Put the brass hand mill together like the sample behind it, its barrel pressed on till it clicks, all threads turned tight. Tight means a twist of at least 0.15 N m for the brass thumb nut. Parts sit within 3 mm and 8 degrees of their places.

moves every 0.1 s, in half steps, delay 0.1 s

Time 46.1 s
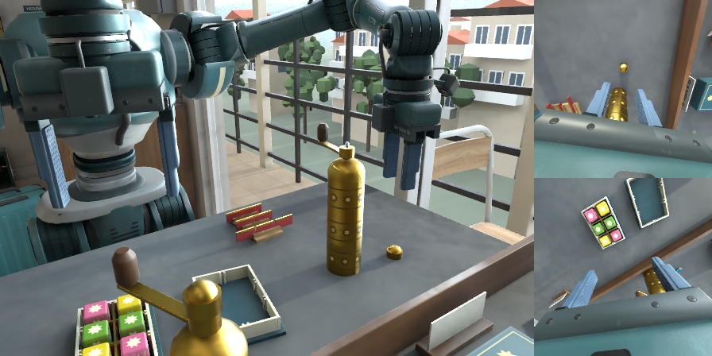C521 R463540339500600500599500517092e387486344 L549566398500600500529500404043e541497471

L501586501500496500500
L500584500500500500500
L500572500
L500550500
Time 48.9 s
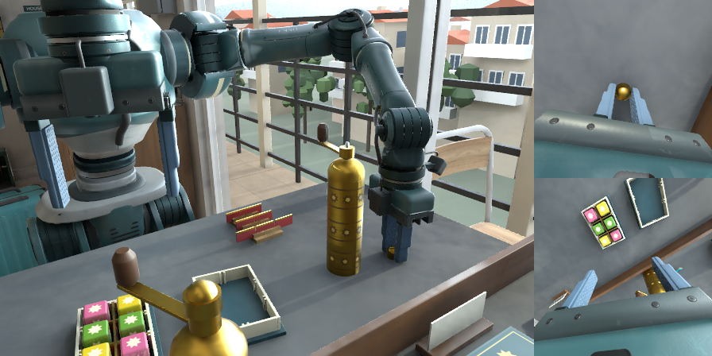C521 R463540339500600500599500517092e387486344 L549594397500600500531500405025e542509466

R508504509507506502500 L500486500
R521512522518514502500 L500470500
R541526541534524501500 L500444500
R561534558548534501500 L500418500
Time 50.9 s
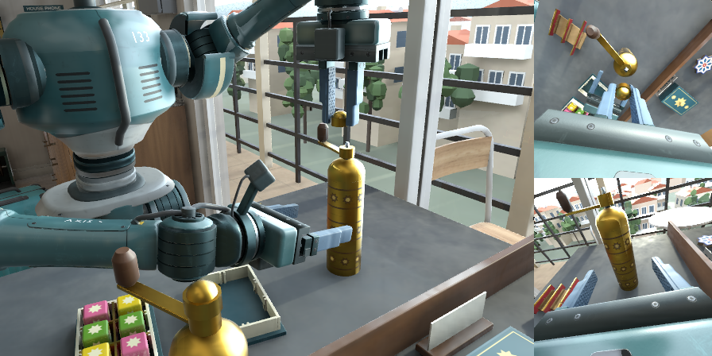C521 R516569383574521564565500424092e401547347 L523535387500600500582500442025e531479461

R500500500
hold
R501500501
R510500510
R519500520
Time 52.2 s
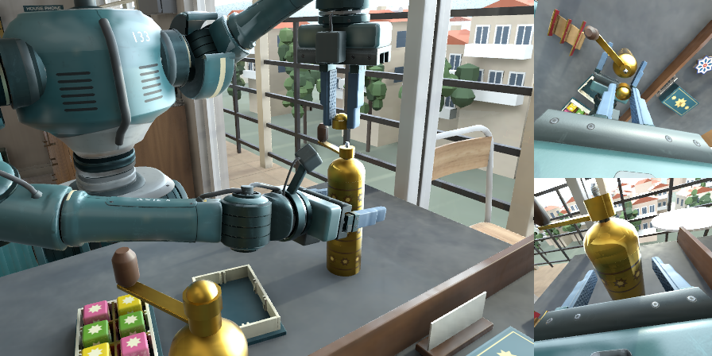C521 R533569398574521564565500424092e418546357 L523535387500600500582500442025e531479461

hold
R499500499500500500460
R500500500500500500460
R500500500500500500460
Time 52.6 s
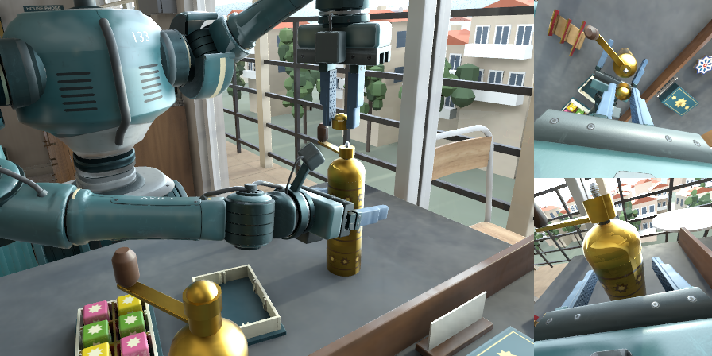C521 R533569398574521564565500424084e418546357 L523535387500600500582500442025e531479461

R500500500500500500462
hold
hold
R500500500
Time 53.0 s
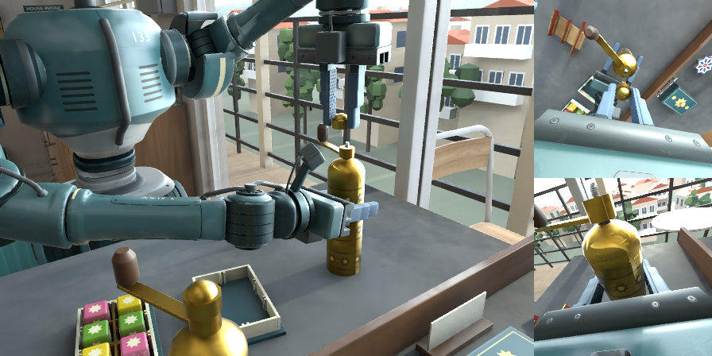C521 R533569398574521564565500424055e418546357 L523535387500600500582500442025e531479461

hold
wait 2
L505502509
L509506519
L513512523
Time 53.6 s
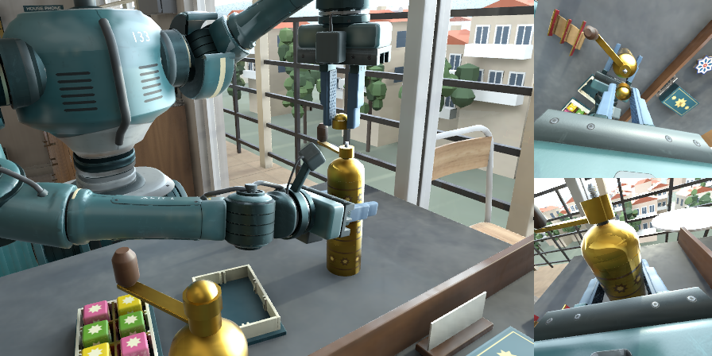C521 R533569398574521564565500424054e418546357 L524535388501600500582500442025e532480463

L512516522
L510522513
L503526506
L501524501e501502501
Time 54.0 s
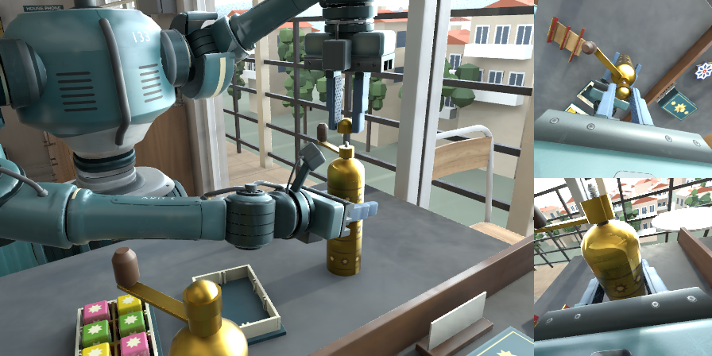C521 R533569398574521564565500424054e418546357 L526539391500600500582500442025e534482466

L500518500
L500514500
L499512501500504500500
L500508500499524501500
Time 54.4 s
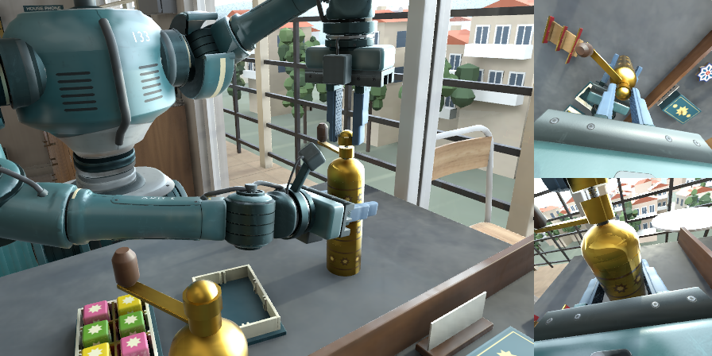C521 R533569398574521564565500424054e418546357 L526542391500600500582500442025e534482466

L500508500500552503500
L500508500501584501500
L500508500501610501500
L499508501500622503500
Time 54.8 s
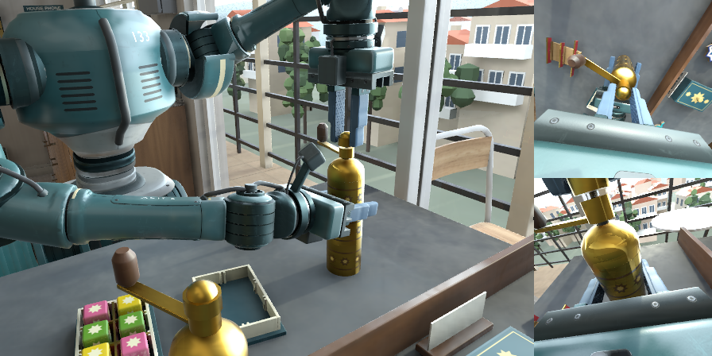C521 R533569398574521564565500424054e418546357 L526542391500600500549500413025e535485466

L500508500500626503500e508518500
L500508500500626503500e507516502
L500508500501626501500e507518499
L500508500501626501500e507520499
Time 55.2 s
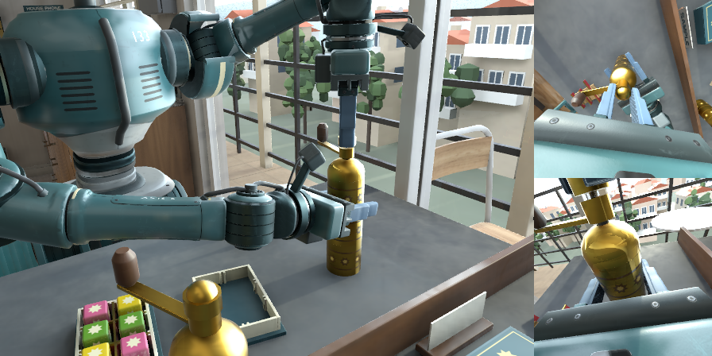C521 R533569398574521564565501424054e418546357 L526542391500600500464500407025e537488466

L500508500500626503500e507518499
L500508500500626503500
L500508500500626503500
L499508499500626503500
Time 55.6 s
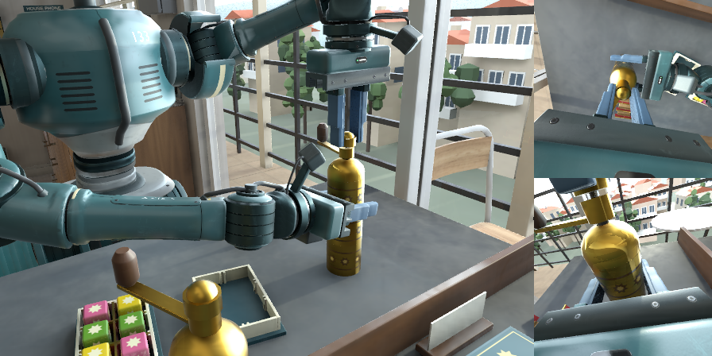C521 R533569398574521564565501424054e418546357 L526543391501600500405501469025e538491466

L497508500500626503500
L497508500501626504500e504514499
L499508499501626504500e503510497
L499508499503626503500
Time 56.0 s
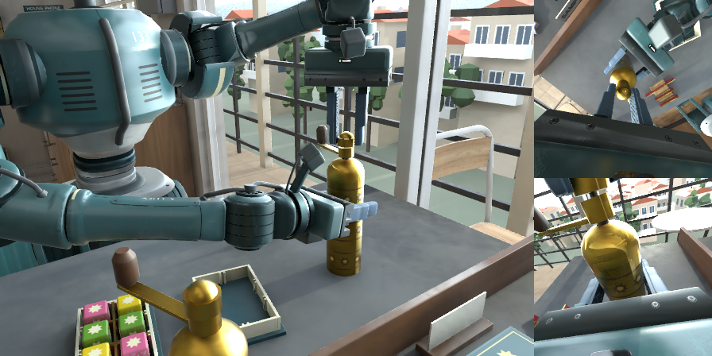C521 R533569398574520564565500424054e418546357 L526543391501600500416501554025e539494466

L497508500500626503500
L499508501501626504500
L499508501503626503500
L499508499503626503500e502510496
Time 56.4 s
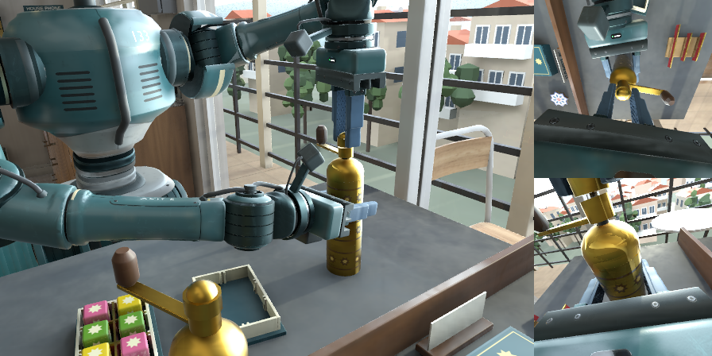C521 R533569398574520564565500424054e418546357 L526543391501600499489501599025e540497465

L497508500501626501500e501508499
L499508501501626501500e501510499
L499508501503622503500e503514497
L500508500503602503500e503512500
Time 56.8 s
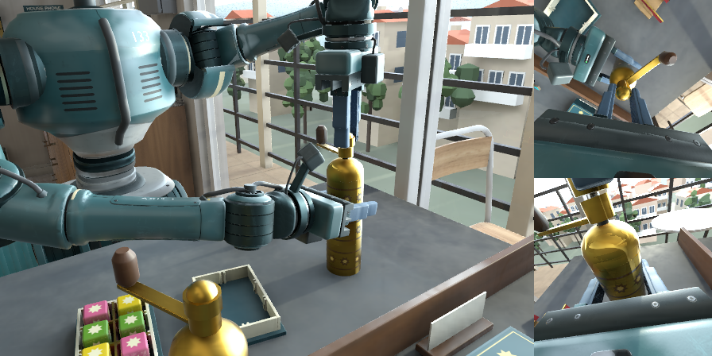C521 R533569398574520564565500424054e418546357 L526543391501600499570500572025e540499465

L499508501501574501500
L499500501501542501500
L499492501
L499490499
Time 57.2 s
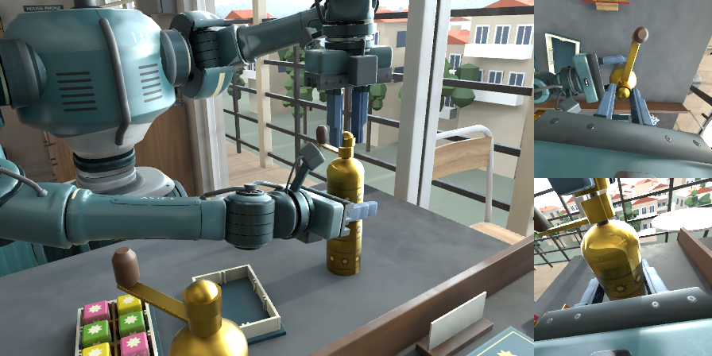C521 R533569398574521564565500424054e418546356 L526543391501600500594499534025e540500465

L497490500
L497490500
hold
hold
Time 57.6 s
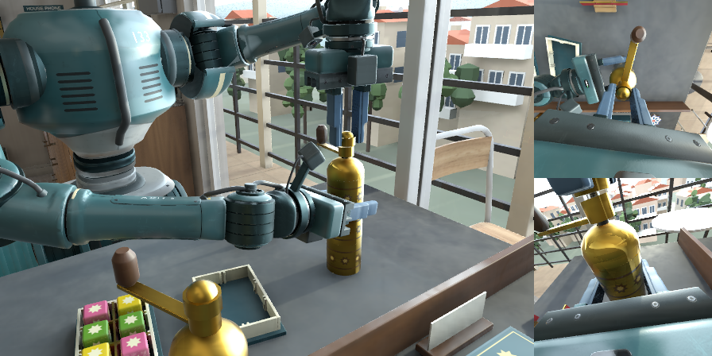C521 R533569398574521564565500424054e418546356 L526542391501600500594499534025e540499464

L499498501
L497502500499500501510
L499502501499500501509
L500504500501500501500
hold
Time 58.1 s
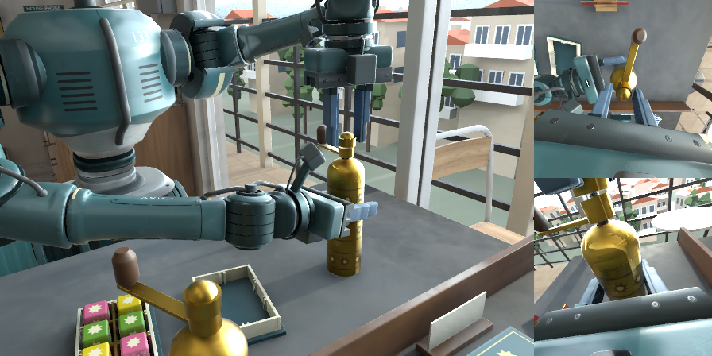C521 R533569398574521564565500424054e418546357 L526542391500600500594500534034e540500465

L500502500500496500500
L501500501500478500500
L501500501500452500500
L500500500501422499500
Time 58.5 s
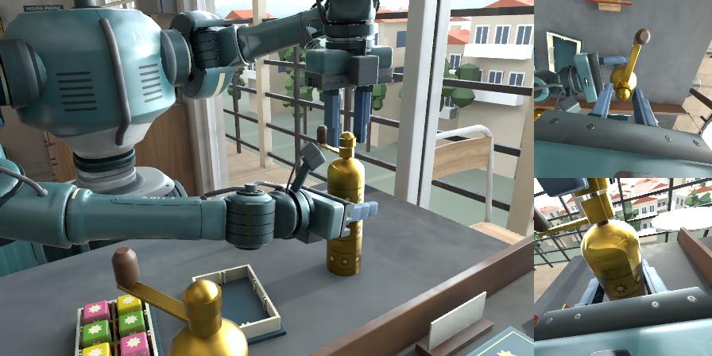C521 R533569398574521564565500424054e418546357 L526543391500600500587500549034e540500465

L500500500501398499500e497488500
L500500500500388497500
L500500500499384499500
L499502501500384500500
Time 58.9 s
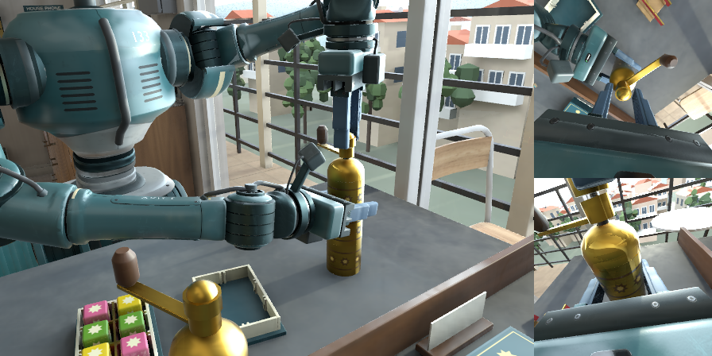C521 R533569398574521564565500424054e418546357 L526543391500600500530500596034e540498465

L500500500500384500500e497486503
L500500500500384497500
L500498500500384497500
L500500500500386500500
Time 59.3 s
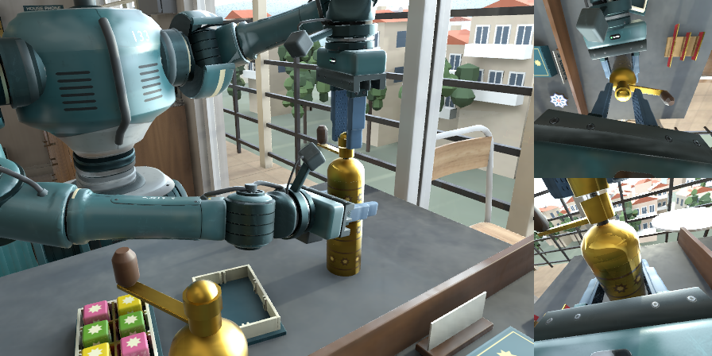C521 R533569398574521564565500424054e418546357 L526543391500600500450500586034e539495465

L500500500500386500500e496486501
L500500500501384499500
L500498500500384497500
L500500500499384499500
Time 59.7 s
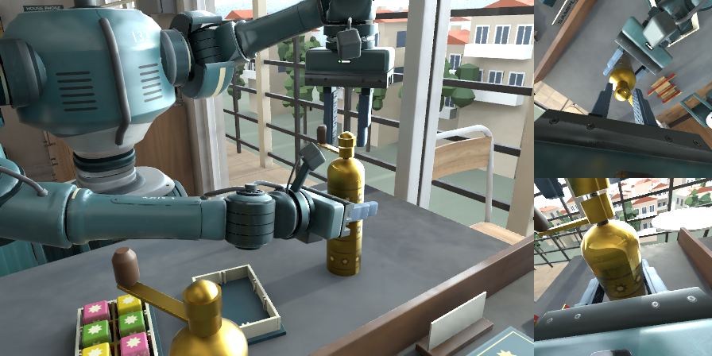C521 R533569398574521564565500424054e418546357 L526543391500600500402500522034e538493465

L500500500499384499500e494484503
L500500500501384499500
L500500500501384499500
L500500500499384499500
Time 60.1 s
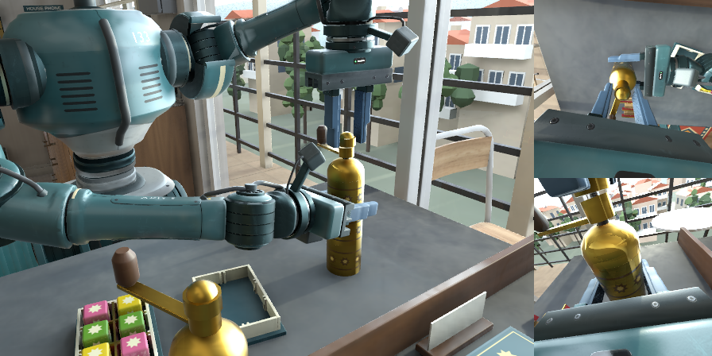C521 R533569398574521564565500424054e418546357 L526543391500600500418500443034e537490466

L500500500499386499500e494482503
L499498501501386499500
L500500500501384499500
L500500500500384500500
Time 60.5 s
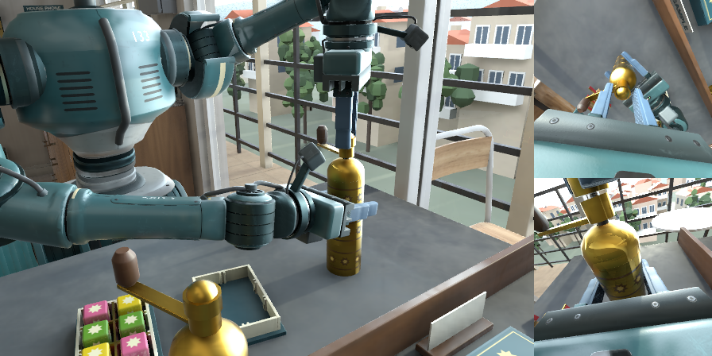C521 R533569398574521564565500424054e418546357 L526543391500600500486500401034e536487466

L500500500499384499500
L500500500501384499500e489478500
L500500500501388499500
L500498500500408500500
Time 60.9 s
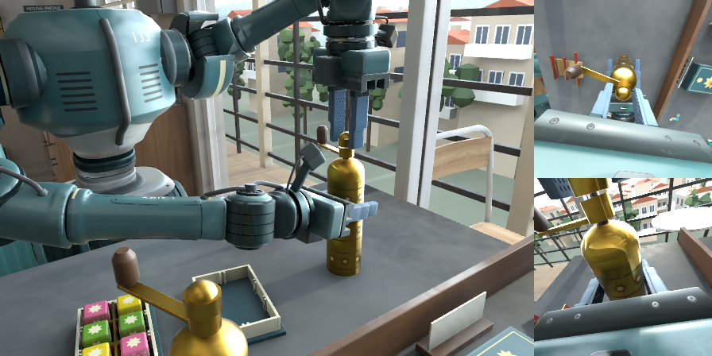C521 R533569398574521564565500424054e418546357 L526543391500600500563500422034e534483466

L499500501500432500478
L500500500500464500500
L500500500500486500500
L500500500500498500500
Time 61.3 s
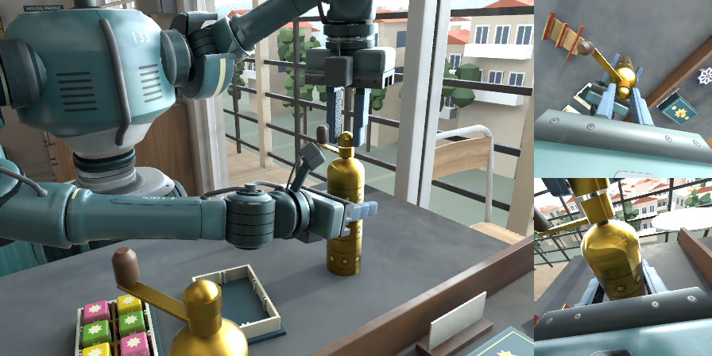C521 R533569398574521564565500424054e418546357 L526543391500600500584500446025e534482466

L500500500500504500500
L500500500500526500500
L500500500500552500500
L500500500500582500500
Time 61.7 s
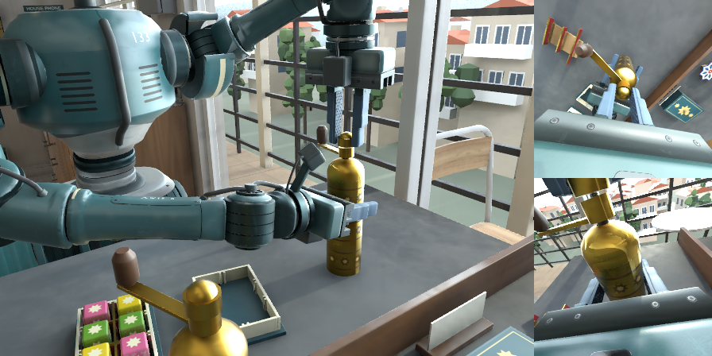C521 R533569398574521564565500424054e418546356 L526543391500600500573500432025e534483466

L500500500499606501500
L500500500499618501500e507514502
L500500500499622501500
L500500500499622501500
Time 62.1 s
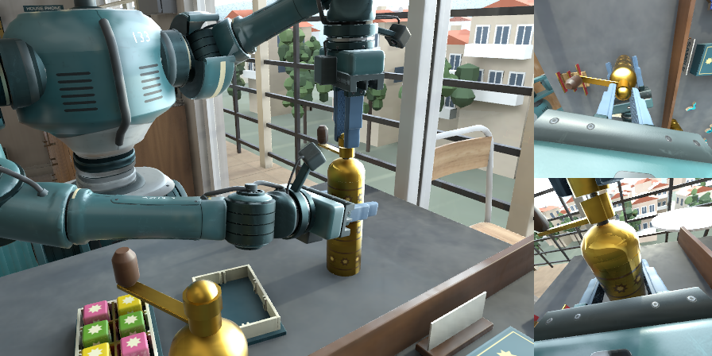C521 R533569398574521564565500424054e418546356 L526543391500600500502500400025e536486466

L500500500499622501500
L500500500499622501500
L500500500500622503500e504512499
L499500499500622503500
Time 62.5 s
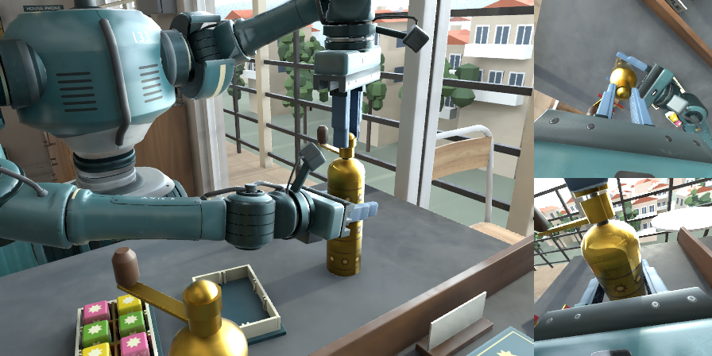C521 R533569398574521564565501424054e418546356 L526543391500600500425500434025e537490466

L499500499500622503500
L499500499499622501500
L499502499500622503500e504510502
L497502500500622503500
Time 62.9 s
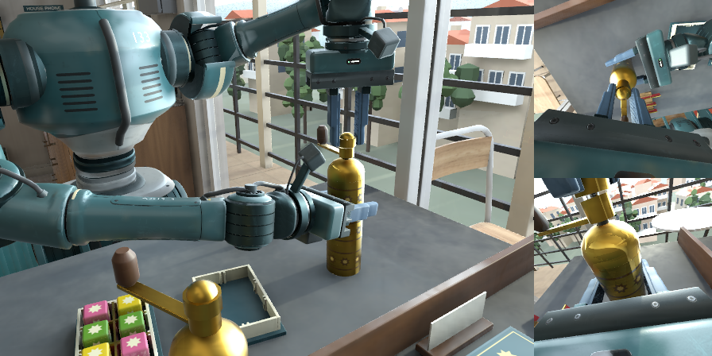C521 R533569398574521564565501424054e418546356 L526543391501600500401501514025e538493465

L497502500500622503500
L497502500501622504500
L499502499501622504500
L497502500501622504500e503510497
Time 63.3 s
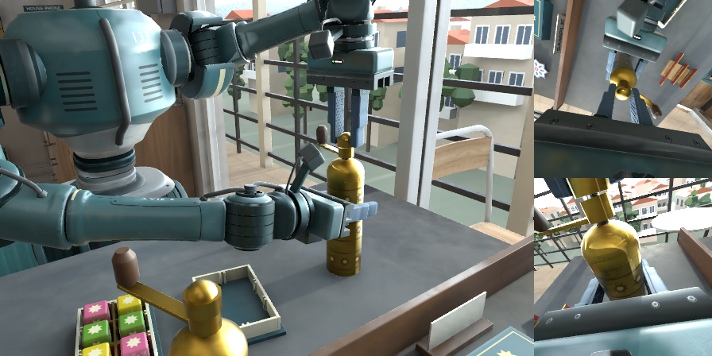C521 R533569398574520564565500424054e418547357 L526543391501600500447501585025e539496465

L497502500501622504500
L499502501501622504500
L499502501501622501500
L499502501501622501500e501508499
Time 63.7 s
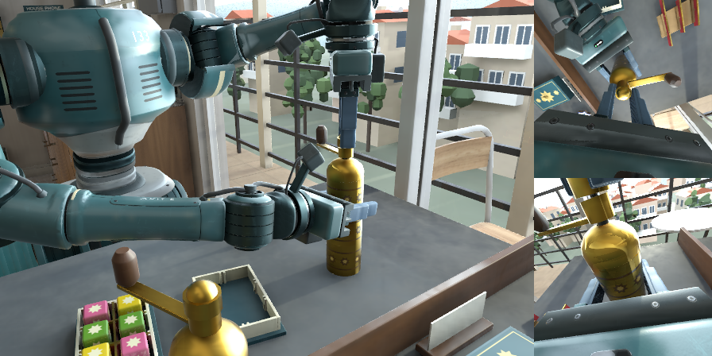C521 R533569398574521564565500424054e418546357 L526543391500600499531500595025e540498465

L497502500501622501500
L497502500501622501500
L499502501501618501500
L499502501503598503500
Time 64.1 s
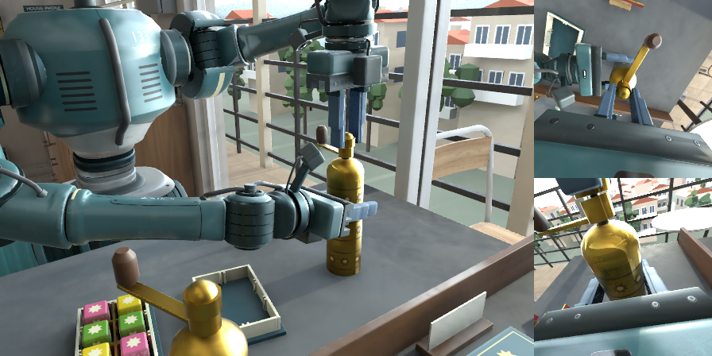C521 R533569398574521564565500424054e418546357 L526543391501600499592499539025e540500465

L499502501503572503500e500502500
L499502501501540501500
hold
L499502501500502503500
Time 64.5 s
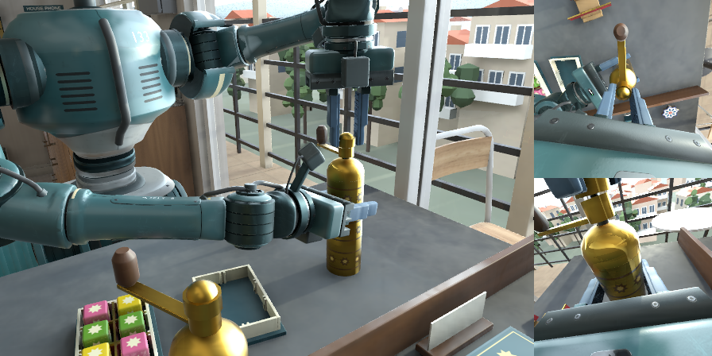C521 R533569398574521564565500424054e418546356 L526543391501600500600499506024e540500464

hold
hold
L497502500501500501510
hold
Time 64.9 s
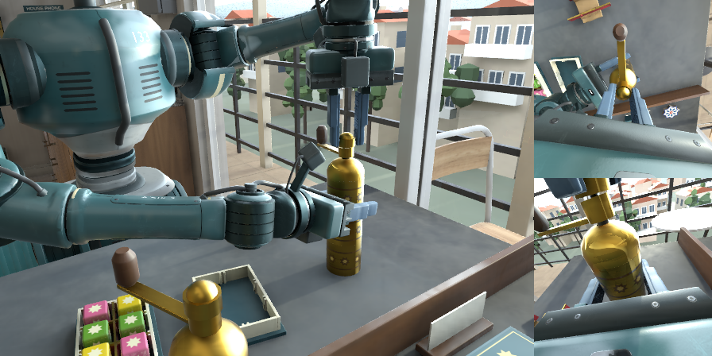C521 R533569398574521564565500424054e418546356 L526543391501600500600499506028e540500464

hold
hold
L501498501499496501500
L501500501500476500500
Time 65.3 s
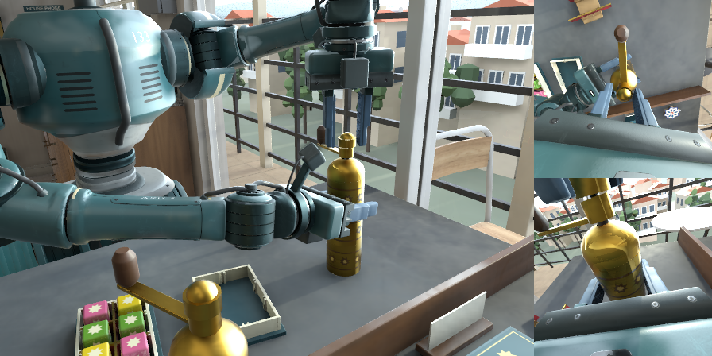C521 R533569398574521564565500424054e418546357 L526543391500600500600500506034e540500464

L500500500500450500500
L499500499500418497500
L500500500500392497500
L500500500499380499500e497486503
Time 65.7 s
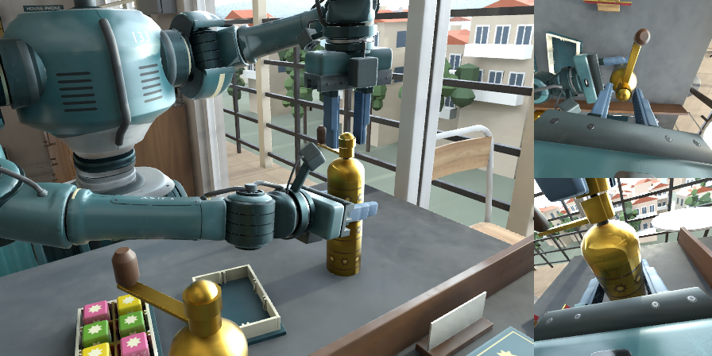C521 R533569398574521564565500424054e418546357 L526543391500600500583499556034e540500464

L501500499500378500500
L501498499500378500500
L500500500501378499500
L499500501500378497500e497486503
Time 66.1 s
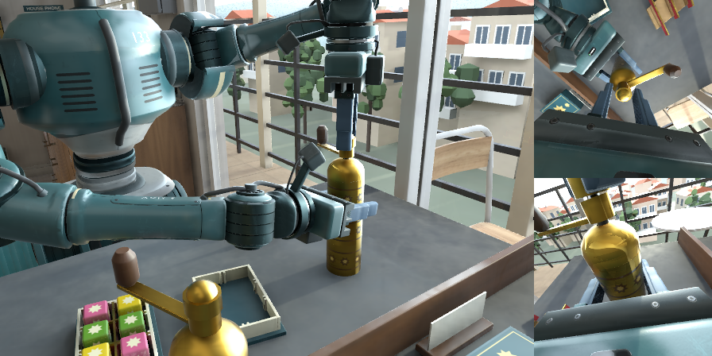C521 R533569398574521564565500424054e418546356 L526543391500600500510500600034e540498465

L500500500500380497500
L500498500499380499500
L500500500499378499500
L500500500499378499500e496484504
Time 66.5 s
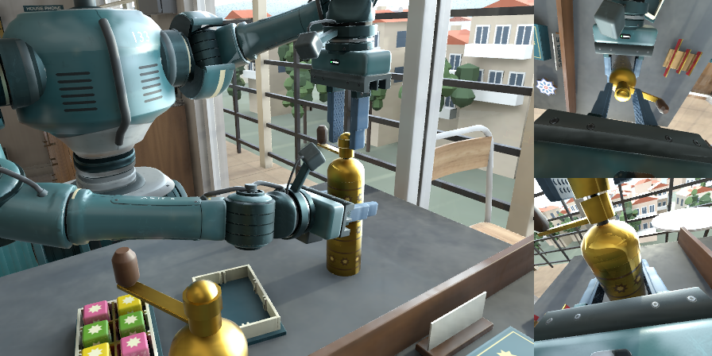C521 R533569398574521564565500424054e418546356 L526543391500600500431500572034e539495465

L500500500501378499500
L500498500501378499500
L500500500500378500500
L500500500499378499500e496484504
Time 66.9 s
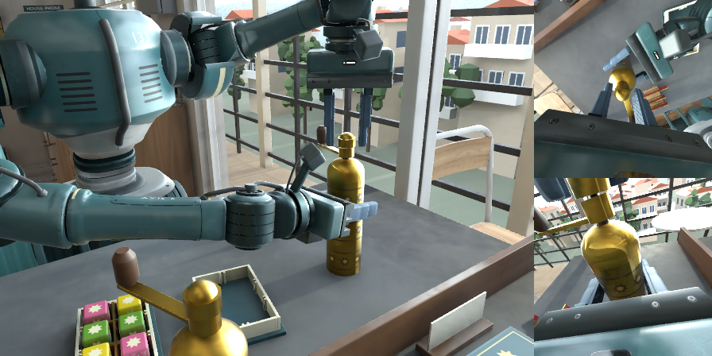C521 R533569398574521564565500424054e418546356 L526543391500600500400500493034e538493465

L501500501500378497500
L499500501501378499500
L500500500500378500500
L500500500500378497500e493480501
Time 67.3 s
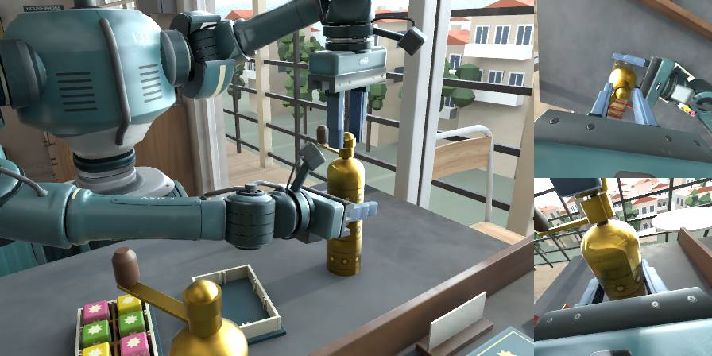C521 R533569398574521564565500424054e418546357 L526543391500600500441500419034e537490466

L500498500500378497500
L499500499500378500500
L500500500500378500500
L500500500501378499500e489478500
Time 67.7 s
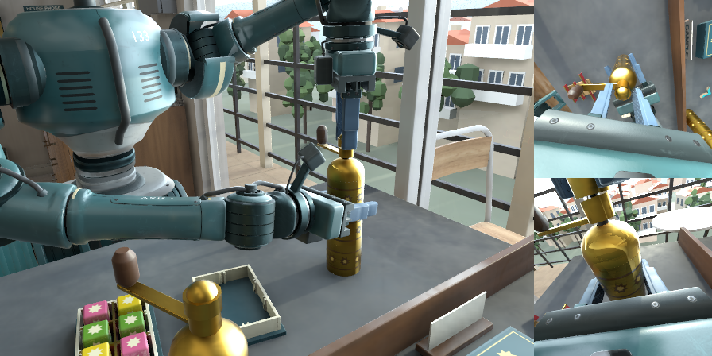C521 R533569398574521564565500424054e418546357 L526543391500600500524500403034e536486466

L500500500501384499500
L500500500500404497500
L500500500499428499478
L500500500500460500500
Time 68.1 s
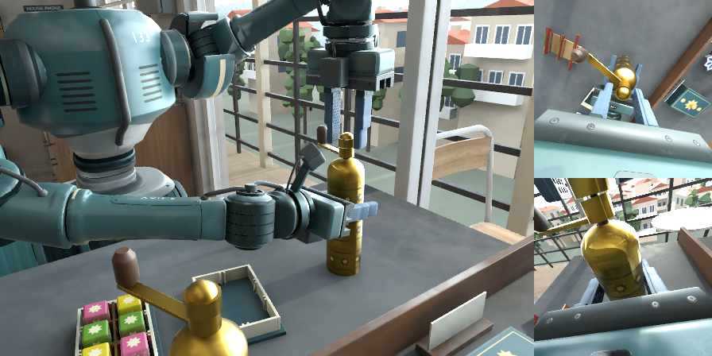C521 R533569398574521564565500424054e418546356 L526543391500600500580500441034e534483466

L500498500
hold
L499500501500504500500
L499500501500524500500
